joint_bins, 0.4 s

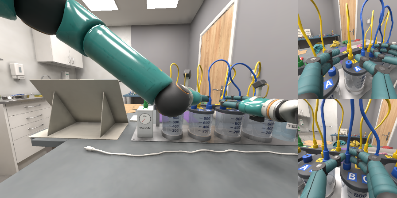R joints 80 63 -93 93 -46 -38 -136, 691 -193 173, 93 36 0, 36 -93 10, 6, tips 0 -12 144, 12 11 146, -12 12 146. L joints 107 31 -112 96 -7 -66 -145, 639 -51 196, 94 -33 -5, -33 -94 -8, 36, tips 0 28 145, 12 -26 147, -12 -26 147. Torso joints 478. Base. Camera 198 22 242, 96 24 -14, 24 -97 0

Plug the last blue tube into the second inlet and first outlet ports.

128 128 128 128 128 128 128 73 128 97 140 128 155 136 128 155 136 128 128 128 128 128 128 128 79 128 128 128 128 128 128 128 128 128 128 128 128 128
